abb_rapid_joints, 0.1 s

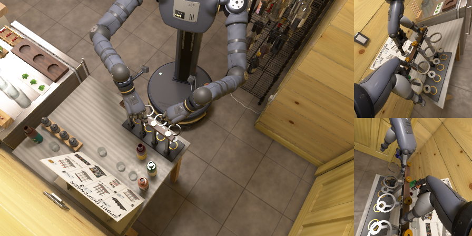R joints 76 23 -59 75 71 -73 -2, 656 -61 298, 0 0 -100, 69 73 0, 72, tips 15 -12 123, 15 106 124, 6 43 74, -10 40 66, -21 39 60. L joints 62 18 -34 77 64 -89 -25, 632 89 284, 1 0 -100, -48 88 0, 72, tips 15 12 123, 15 -105 124, 6 -44 74, -10 -40 66, -21 -39 60. Torso joints 739. Base. Camera 1161 194 1463, -41 -7 -91, -27 96 4
T_ROB_R: MoveAbsJ [75.8,23.5,-59.2,75.2,71.2,-73.0,-2.1], vmax, fine, tool0;
T_ROB_R: g_MoveTo 71.9;
T_ROB_R: Set_thumb [15.4,-12.3,123.0];
T_ROB_R: Set_index [15.2,105.6,123.7];
T_ROB_R: Set_middle [5.9,43.5,74.4];
T_ROB_R: Set_ring [-9.6,40.3,66.1];
T_ROB_R: Set_little [-21.1,38.8,59.9];
T_ROB_L: MoveAbsJ [62.0,18.4,-34.2,77.2,63.9,-88.5,-24.6], vmax, fine, tool0;
T_ROB_L: g_MoveTo 71.7;
T_ROB_L: Set_thumb [15.2,12.2,123.0];
T_ROB_L: Set_index [15.2,-105.4,123.6];
T_ROB_L: Set_middle [6.3,-43.7,74.2];
T_ROB_L: Set_ring [-10.0,-40.0,66.3];
T_ROB_L: Set_little [-21.0,-38.7,60.0];
Set_torso [739.1];
Set_base [0.0,0.0,0.0];

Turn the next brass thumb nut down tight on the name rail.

T_ROB_R: MoveAbsJ [74.4,23.7,-59.3,75.1,70.6,-71.7,-2.7], vmax, fine, tool0;
T_ROB_R: g_MoveTo 71.4;
T_ROB_R: Set_thumb [15.3,-12.4,123.3];
T_ROB_R: Set_index [15.1,105.4,123.7];
T_ROB_R: Set_middle [5.8,43.7,73.8];
T_ROB_R: Set_ring [-9.7,40.3,66.2];
T_ROB_R: Set_little [-21.6,38.9,59.3];
T_ROB_L: MoveAbsJ [62.0,18.7,-34.0,77.3,64.1,-88.8,-24.7], vmax, fine, tool0;
T_ROB_L: g_MoveTo 71.3;
T_ROB_L: Set_thumb [15.0,12.0,123.1];
T_ROB_L: Set_index [15.2,-104.8,123.8];
T_ROB_L: Set_middle [6.3,-43.8,75.0];
T_ROB_L: Set_ring [-10.1,-40.0,66.2];
T_ROB_L: Set_little [-21.0,-38.5,60.3];
